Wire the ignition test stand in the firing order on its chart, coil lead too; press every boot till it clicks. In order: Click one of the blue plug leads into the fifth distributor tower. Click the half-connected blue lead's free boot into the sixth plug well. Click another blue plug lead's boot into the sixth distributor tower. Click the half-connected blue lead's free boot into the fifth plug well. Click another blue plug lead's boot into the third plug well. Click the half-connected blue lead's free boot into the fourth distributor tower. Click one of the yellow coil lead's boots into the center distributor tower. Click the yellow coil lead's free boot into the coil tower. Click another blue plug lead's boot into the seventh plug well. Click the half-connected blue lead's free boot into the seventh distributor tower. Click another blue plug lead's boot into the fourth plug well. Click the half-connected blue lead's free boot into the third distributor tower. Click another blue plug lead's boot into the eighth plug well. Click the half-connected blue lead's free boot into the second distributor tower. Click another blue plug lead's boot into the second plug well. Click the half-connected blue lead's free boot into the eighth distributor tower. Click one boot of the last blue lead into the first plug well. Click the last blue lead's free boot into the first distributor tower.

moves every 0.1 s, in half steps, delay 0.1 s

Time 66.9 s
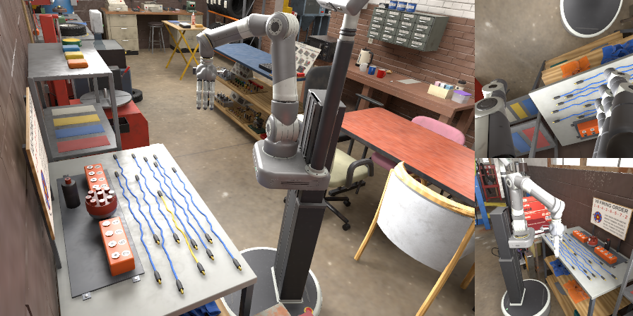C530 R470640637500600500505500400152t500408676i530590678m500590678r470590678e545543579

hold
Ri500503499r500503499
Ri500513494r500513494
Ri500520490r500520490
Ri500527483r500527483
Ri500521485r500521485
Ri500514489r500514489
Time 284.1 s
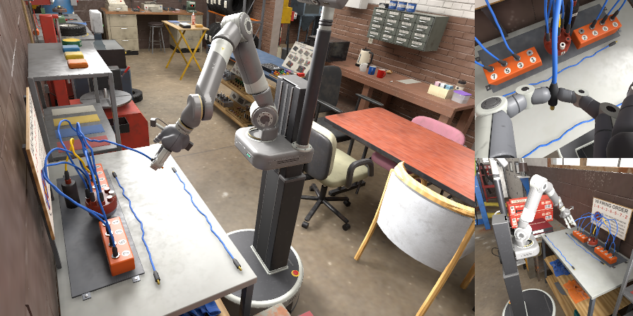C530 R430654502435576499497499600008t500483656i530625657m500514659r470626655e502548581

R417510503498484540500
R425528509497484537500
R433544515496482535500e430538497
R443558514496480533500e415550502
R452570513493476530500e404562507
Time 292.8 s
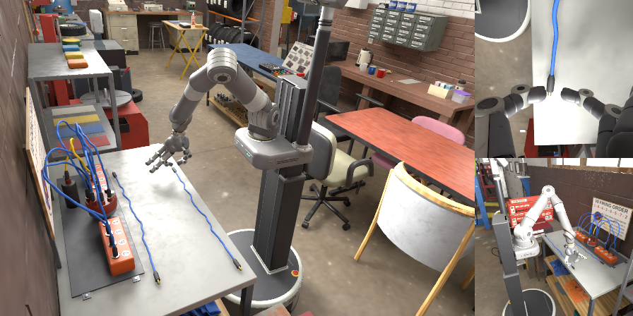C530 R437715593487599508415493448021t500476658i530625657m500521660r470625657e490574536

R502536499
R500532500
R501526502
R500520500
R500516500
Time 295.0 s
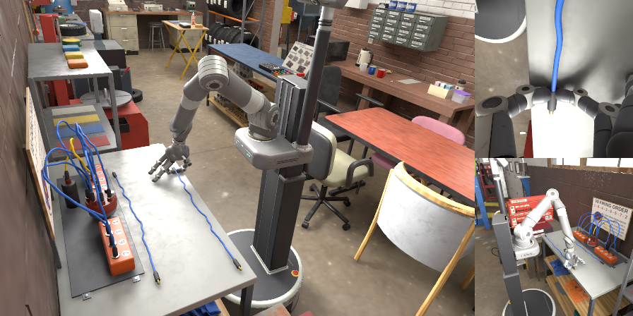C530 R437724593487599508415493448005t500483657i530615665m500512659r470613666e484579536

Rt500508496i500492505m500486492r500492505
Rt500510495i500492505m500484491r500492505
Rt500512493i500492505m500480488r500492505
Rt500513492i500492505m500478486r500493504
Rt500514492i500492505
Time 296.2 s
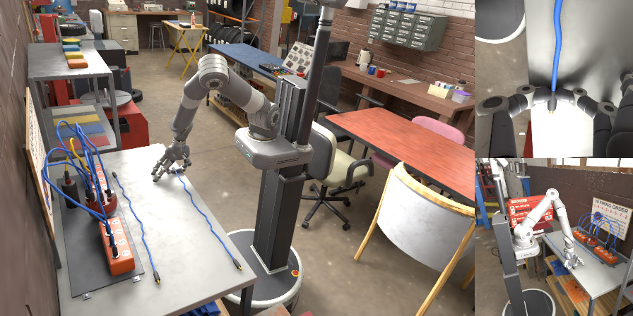C530 R437724593486599508415492448005t500484657i530618662m500512660r470608670e483579536

Ri500511491r500514490
Ri500505496r500513490
Rr500511491
hold
Ri500499501
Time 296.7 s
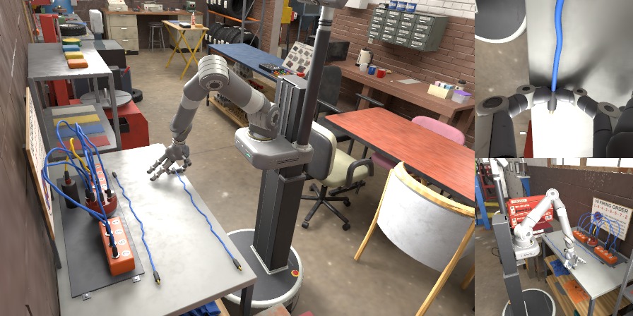C530 R437724593487599508415493448005t500484657i530627655m500512660r470625657e484579536

hold
hold
R497476499494504500500e507484508
R492450494485508498500e515462527
R479432486473512500500e514444552
R465426475463518503500
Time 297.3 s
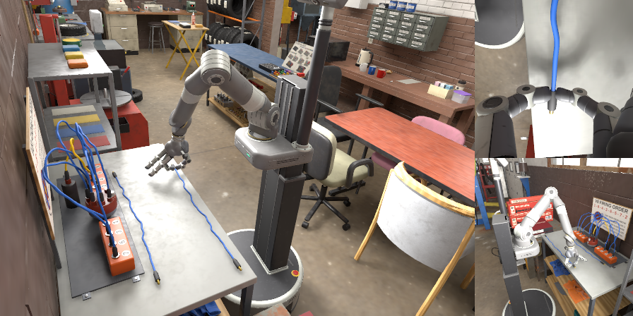C530 R435714591487599498412488453005t500484657i530626655m500512660r470625656e486572542

R456434466457522503500
R451446459453524504500
R451458457451526505500
R451466457452528507500
R449472457451528509500
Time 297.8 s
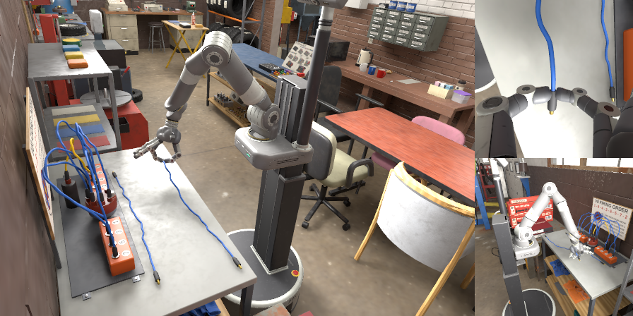C530 R422701579477590462406470485004t500484657i530626655m500512660r470626656e484563561

R448476456451528509500
R448478456451530509500e464512547
R447480452451530509500
R446484448452532509500
R444486448454534508500
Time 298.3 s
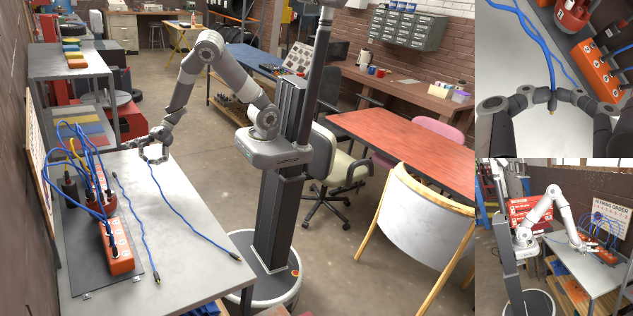C530 R407694565457564437410464526004t500484657i530626655m500512660r470626656e475566574

R441488447456534508500
R441488445456536508500e465530515
R438490442458538507500
R433490439460540506500
R425490436462542506500
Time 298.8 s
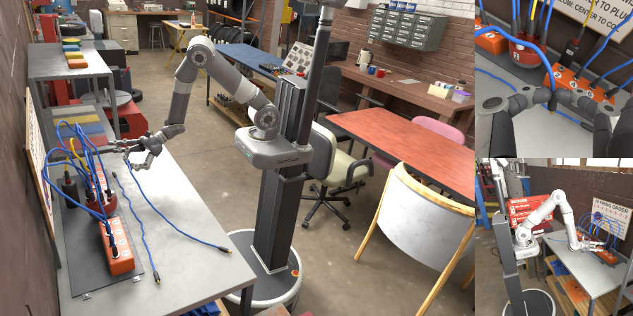C530 R389690550431536437428478566004t500484657i530626656m500512660r470626656e467573577

R423492434464542505500e473540475
R424498438470538505500e475542466
R430502444477532505500e477540467
R441506460483526505500e480538471
R453510471489518506500
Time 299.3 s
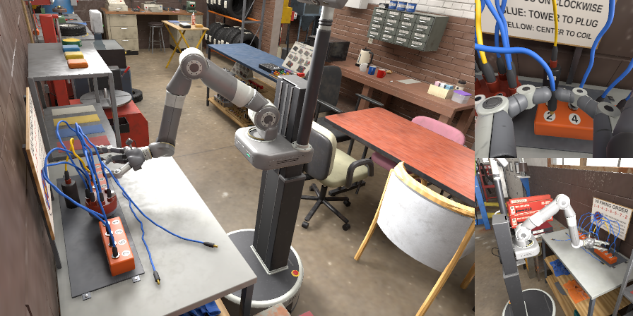C530 R369689535413518454453495588004t500484657i530626656m500512660r470626656e461583570

R464512478495514504500
R472514486497510503500
R485508492499506503500
hold
hold
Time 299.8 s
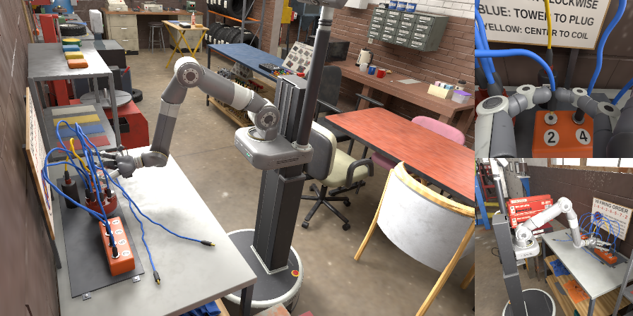C530 R362692532409514460460496591004t500484657i530626656m500512660r470626656e458589567

hold
hold
hold
R501500502
hold
hold
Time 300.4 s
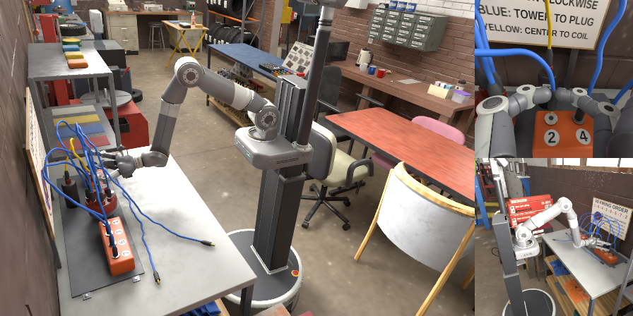C530 R363692532409514461460496591004t500484657i530626656m500512660r470626656e458589567

hold
hold
hold
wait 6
R499500498
hold
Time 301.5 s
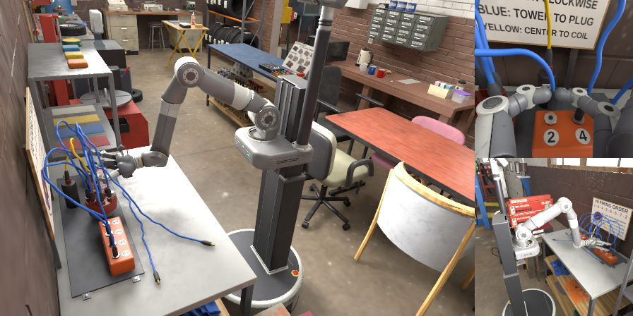C530 R363692532409514461460496591004t500484657i530626656m500512660r470626656e458589567

hold
hold
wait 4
R501504504495500497500
R504508505491500497500
R502510506493502498500
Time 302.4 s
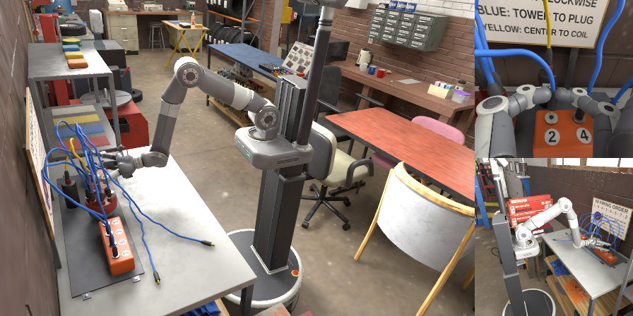C530 R363693532409514460459499591004t500484657i530626656m500512660r470626656e457590568

R501510504496502499500
R500508500497500499500
R497504499
R496504501
R498504501
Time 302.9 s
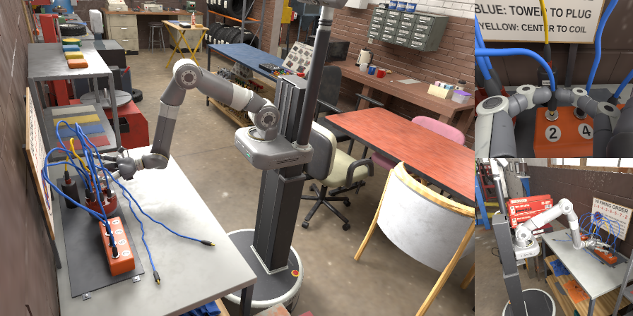C530 R363695533409514460460501592004t500484657i530626656m500512660r470626656e456592569

R497506499
R497508499
R500508500
R503506501
R503506501
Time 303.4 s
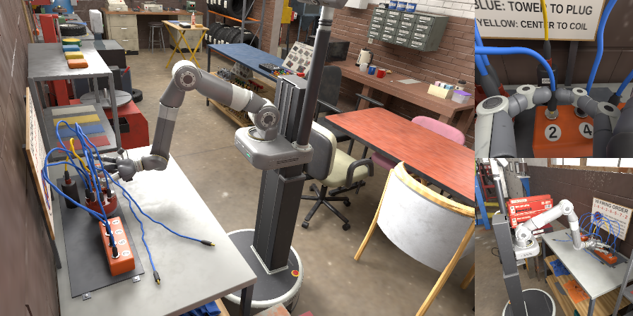C530 R362696532409514460460501592004t500484657i530626656m500512660r470626656e455593569

R503506501
R503506501
hold
hold
R503510501
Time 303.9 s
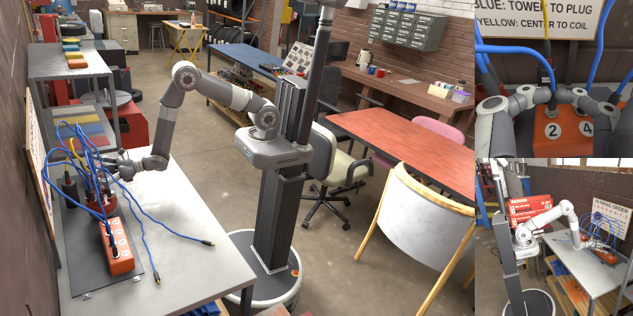C530 R363697533409514460460501592004t500484657i530626656m500512660r470626656e455593569

R503516501
R503520501
R503522501
R503526501e493520492
R501530502
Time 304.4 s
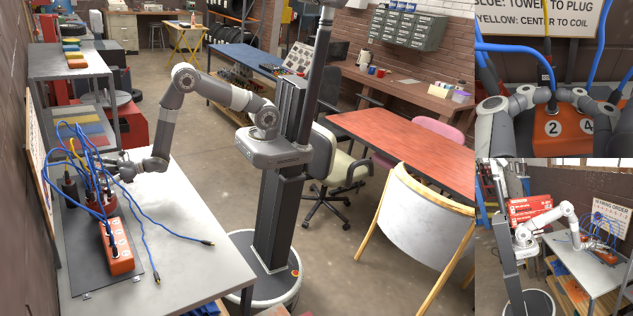C530 R363699533409513460460501592005t500484657i530626656m500512660r470626656e454596568

hold
Rr500499501
R503514501
R501506502r500498502
R501504502r500498502
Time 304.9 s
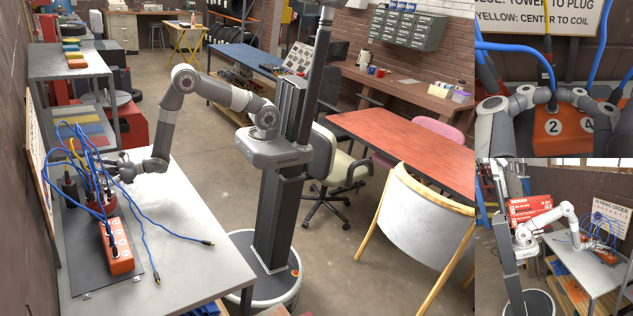C530 R363699532409514460460501592005t500484657i530626656m500512660r470626656e454596568

hold
Rr500500499
hold
Rt500497500i500498501m500495496r500500499
R503502501t500491502m500512500r500499502
R503500503t500490501m500514499r500499501
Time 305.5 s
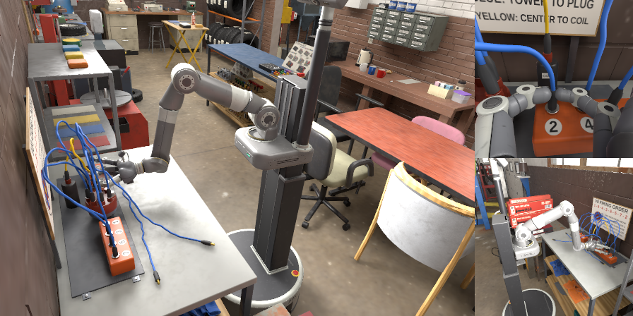C530 R363699533409514460460501592009t500481658i530624657m500513659r470624657e454595568

R503500501t500492501i500501500m500514500r500499502
R505498503t500498500m500504501r500501500
R517496507500502500500t500501500m500498501
R531494513501504502500
R547488517501504502500t500502500
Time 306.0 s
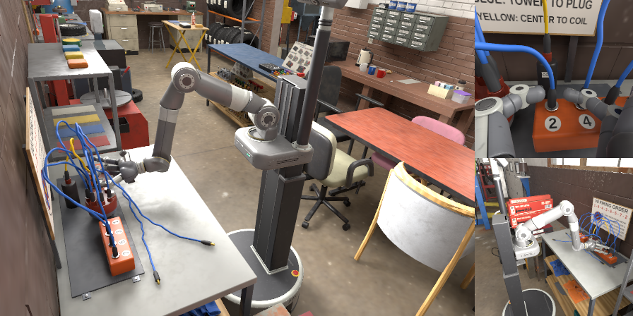C530 R366699534409514461461501592025t500475658i530625657m500523660r470624658e455594569

R563484520501506502500r500502498
R586480519501508502500m500499500r500502498e515470502
R604478511503510501500e521468493
R616478497504516499500e525468486
R618480482503520495500e530468474
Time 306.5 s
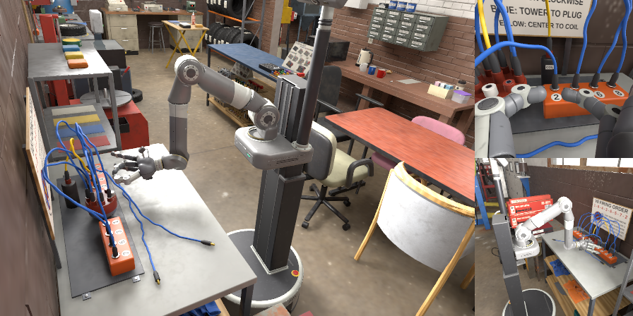C530 R389694538406515469468499595021t500477658i530625657m500521660r470623659e460585569

R614484464503522489500r500503497e539466456
R610488451502524485500
R607490441502526480500
R605494435503526476500
R604496432501524470500
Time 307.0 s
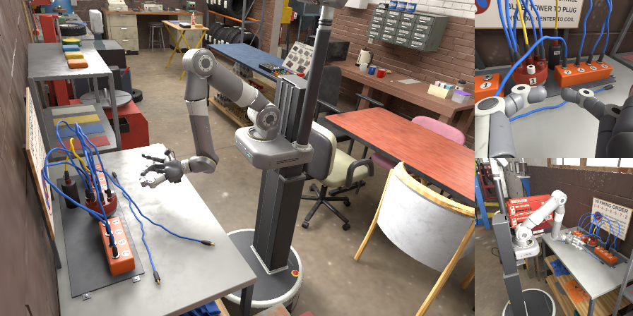C530 R419690527405529490489500599021t500477658i530625657m500521660r470622659e474574555

R604496432502524466500e562458476
R604498432501522462500e552462492
R602502430499520456500e541468504
R602504430497516451500e525474513
R598506431498514446500e509482516
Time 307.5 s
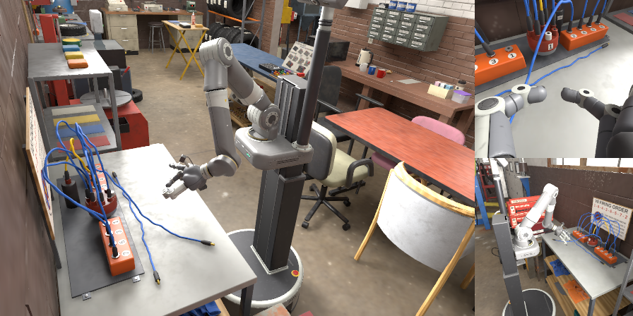C530 R448691509420560508510499600021t500477658i530625657m500521660r470622659e487565552

R591510436495512445500e493496517
R586514435493510445500e476510518
R581518437493510444500e463522516
R573520439493508444500e449534512
R567528439491508444500e436550510
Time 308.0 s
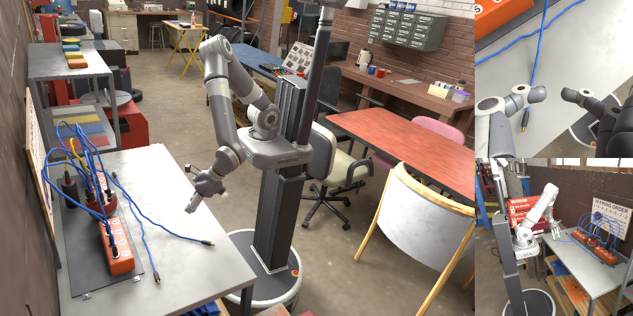C530 R473695491459591511520497598021t500477658i530625657m500521660r470622659e480568555

R560536439489508445500e428566506
R545544444490510449500e424580505
R530552449491510452500e425590503
R511554461491510459500
R496548474492510469500
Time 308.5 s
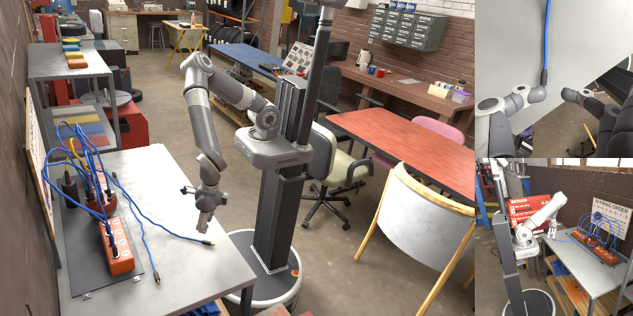C530 R487707477505600506526493596021t500477658i530625657m500521660r470622659e462589555

R492528488
R496510495496502495500
hold
hold
R497518503500504500500
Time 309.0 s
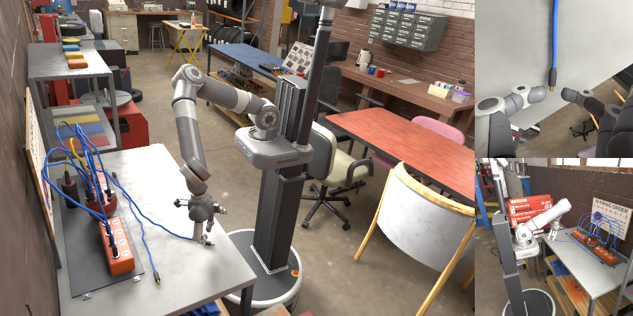C530 R486712474515599502528493596021t500477658i530625657m500521660r470622659e459594557

R497536503500506500500
R498540501
R500534500500502500500
R501526502
R500522500
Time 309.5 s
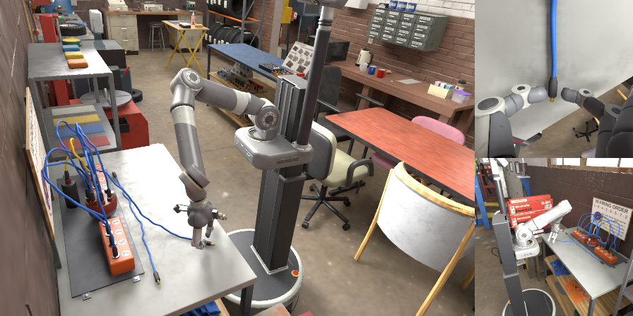C530 R485721475516599502531493595021t500477658i530625657m500521660r470622659e457599554

R500518500
R500514500
hold
R499504503
Rt500499501
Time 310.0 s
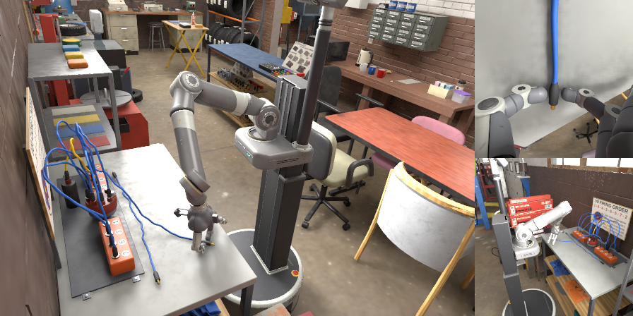C530 R485724474515599502531494595020t500478657i530625657m500521660r470622659e457600553

R499504503t500498501
Rt500503501m500496500r500502498
Rt500504501m500495500
Rm500495500
Rt500503501m500495500r500503497
Rt500498500m500499499
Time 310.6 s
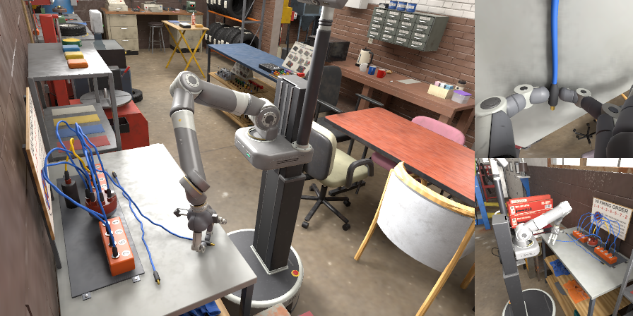C530 R485724474515599502531494595012t500481657i530625657m500517661r470621660e457600553

Rt500503498i500498502m500491495r500501499
Rt500509495i500494505m500482489r500498501
Rt500514493i500492507m500477486r500495504
Rt500513493i500492506m500479487r500494505
Rt500515493i500492506m500478487r500495504
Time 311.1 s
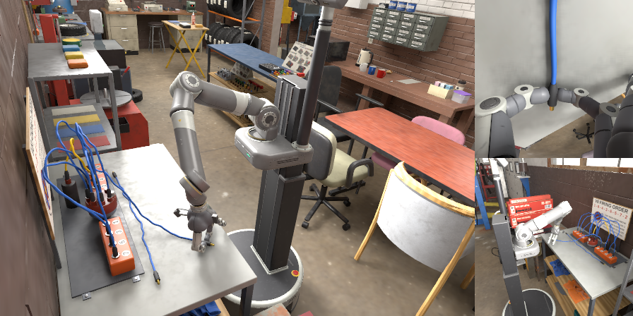C530 R485724475515599502531493595008t500482656i530617663m500513659r470613667e457601553

Ri500492506r500496503
Ri500492505
Ri500492505r500498501
Ri500507494r500505496
Ri500510492r500507495
Ri500512491r500510492
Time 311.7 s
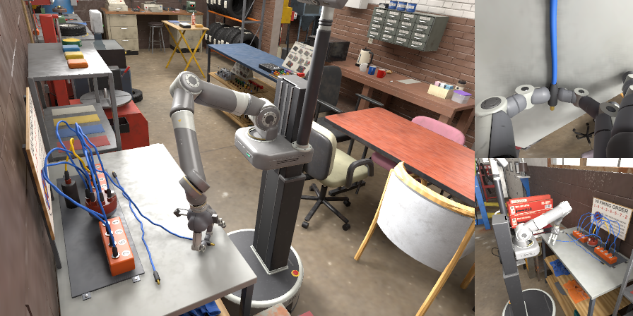C530 R485724475515599503531493595008t500483656i530616664m500514659r470611668e457601553

Ri500505496r500509492
Ri500503498r500505496
hold
Ri500501499r500505495
hold
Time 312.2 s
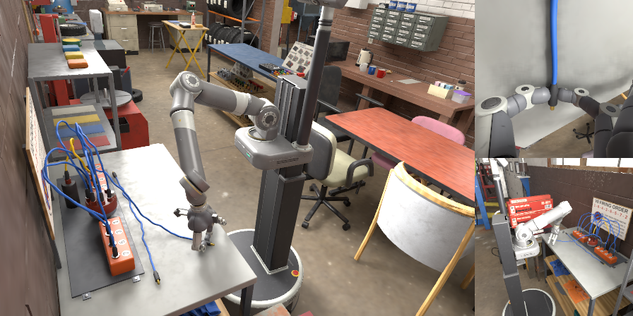C530 R485724475515599502531493595008t500483656i530624657m500514659r470620661e457601553

hold
hold
R500476500501498502500
R500444500499496504500e509466516
R501414502498492507500
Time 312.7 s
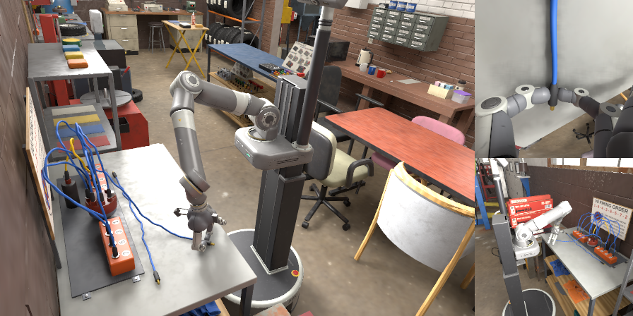C530 R485720474514599502530494595008t500483657i530625657m500514659r470617664e458597555

R499398504499490509500
R496384501498488513500
R493376504500486519500e547416529
R486372509499484523500e553416534
R475376514500484527500e558418538
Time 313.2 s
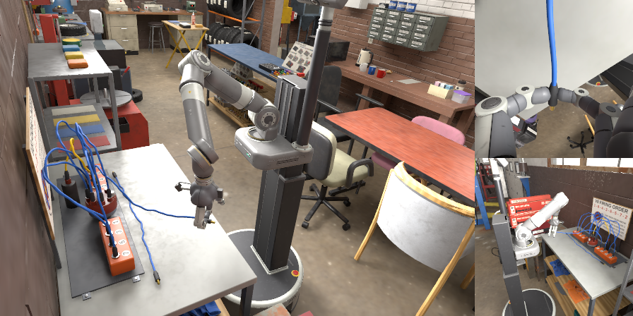C530 R484690476501600500520499598008t500483657i530625657m500514659r470617664e469575564

R457384522500486534500e563422541
R440398529501488537500
R422418537502488539500
R406436542505490542500
R396454550506492546500e548464531
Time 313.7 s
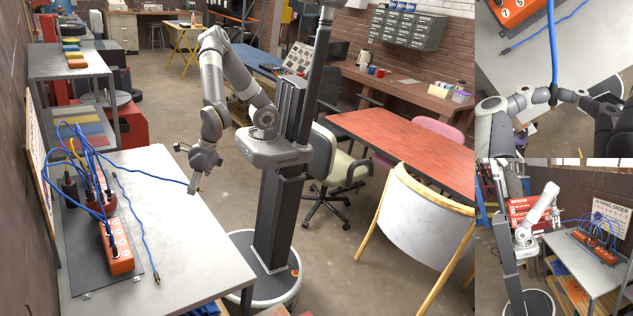C530 R467662483467595499507504600008t500483657i530625657m500514659r470617664e486557576

R392466551505494549500e542472527
R391476553503494549500e536478520
R389482554502494552500e526482515
R387490554501492550500e512490513
R389496554500490548500e496500514
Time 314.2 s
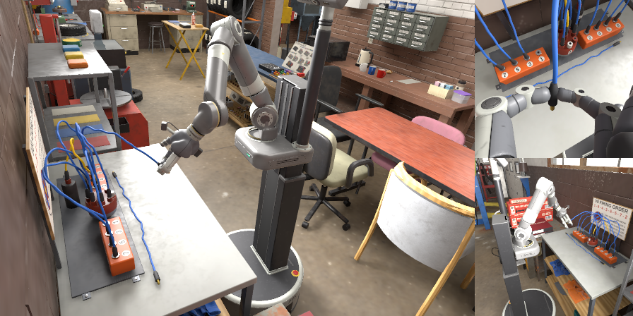C530 R436654498429571498499501600008t500483657i530625657m500514659r470617664e493551582

R395504554499486544500e478510517
R403512552496484541500e464520524
R411522549494480535500e447530531
R420532544495478531500e435542539
R429544541495476525500e425554549
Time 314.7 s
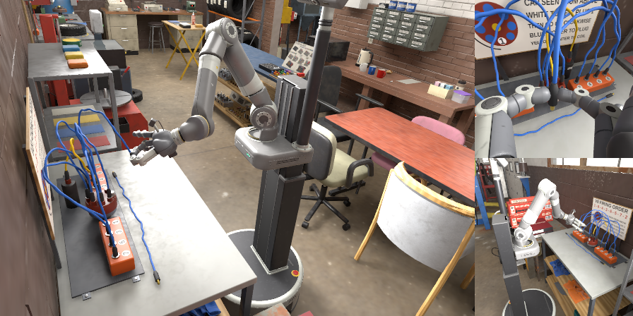C530 R408656512410540485484499599008t500483657i530625657m500514659r470616664e482558590

R437556534494474521500e419568557
R448562527493470517500e419578563
R457568518492468513500
R459568509492468513500
R456564499491468511500
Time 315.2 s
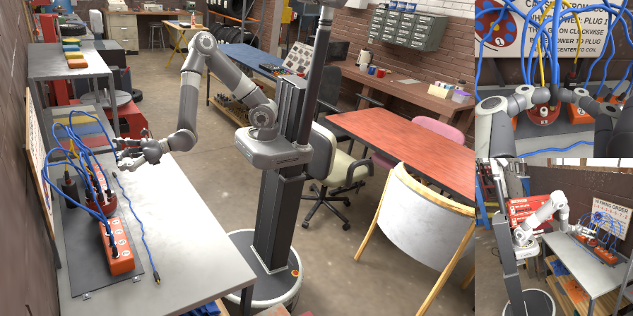C530 R393671519411524460459500591008t500483657i530625657m500514659r470616664e463578606

R457556490492470509500
R460546487494474508500
R467534487495480506500
R473524488499484503500
R486512494
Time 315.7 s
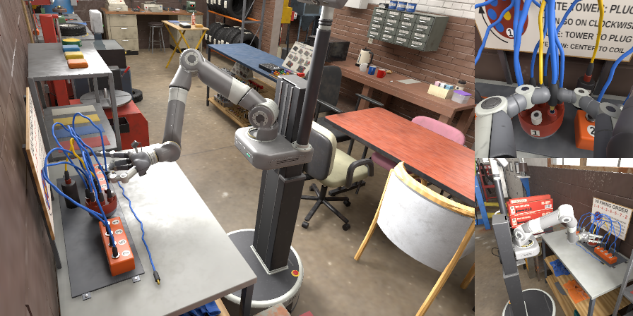C530 R382683516421514440440500580008t500483657i530625657m500514659r470616664e454593612

R497504497
hold
hold
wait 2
R502500499
R502504499498500501500
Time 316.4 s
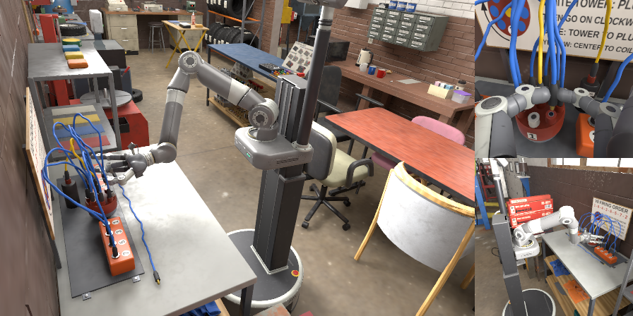C530 R381684515423514438438500578008t500483657i530625657m500514659r470616664e454594612

R502508499
R502510499497498499500
R502512499
R500512500
R499510498
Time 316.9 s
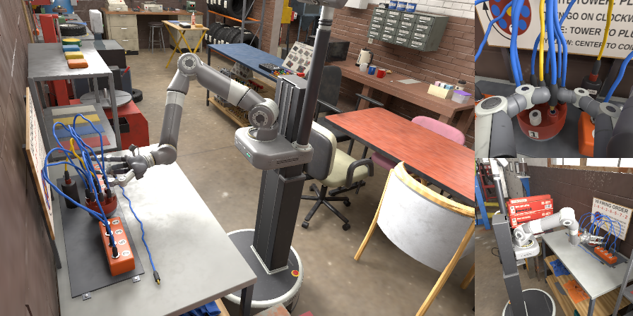C530 R382686515423514437437501578008t500483657i530625657m500514659r470616664e453597613

R497508499
R497508499
R497508499
R500508500
R503506501
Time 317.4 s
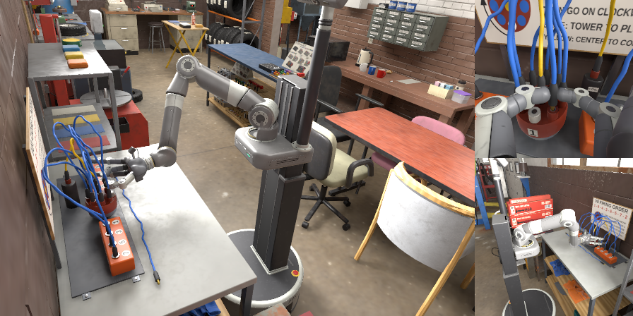C530 R381688514423513437437501578008t500483657i530625657m500514659r470616664e452599613

R503506501
R502506499
hold
hold
hold
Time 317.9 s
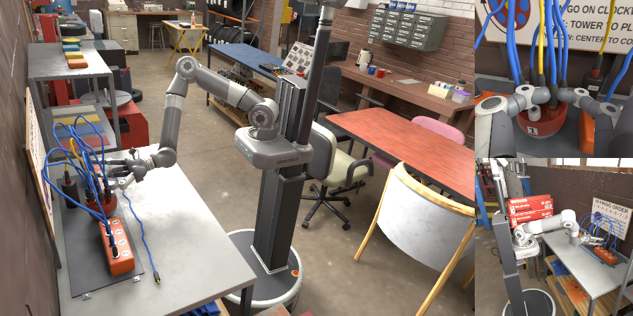C530 R382689515423513437437501578008t500483657i530625657m500514659r470616664e452600613

hold
R502510499
R503516501
R503518501
R502522499
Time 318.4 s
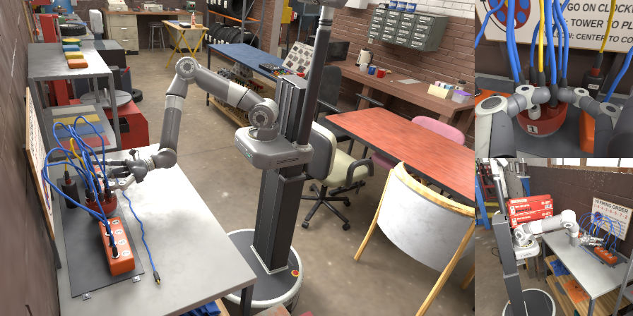C530 R382690515423513437437501578008t500483657i530625657m500514659r470616664e451601613

R502526499
R502528499
R502522499
R502520499
R499510498
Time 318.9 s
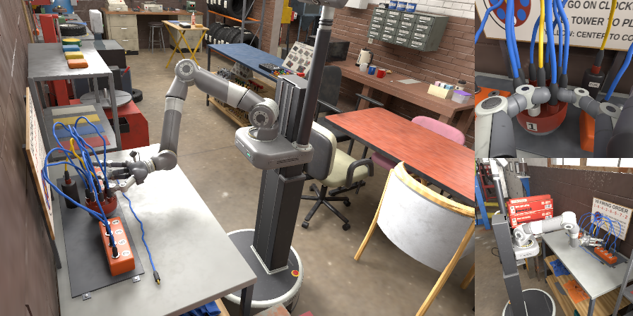C530 R382692515423513437437500578007t500483656i530625657m500514659r470616664e450603613

R499502498
R499500498
hold
hold
R502500499t500507497m500488494r500503498
R503500501t500499500m500499500r500501500
